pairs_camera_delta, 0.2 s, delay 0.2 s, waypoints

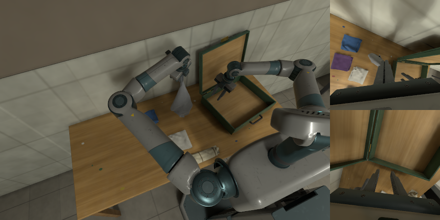R 354 -96 1204, -15 53 84, 65 69 -32, 41. L 95 -180 1038, 10 24 97, 61 -78 13, 2. Base. Camera 1168, -4 -54 -84

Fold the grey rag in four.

L: position x=+0 y=+0 z=+0 rotation rx=+0.0 ry=-0.1 rz=-0.7 grip=+1 | base forward=+0 left=-1 turn_left=+0.0
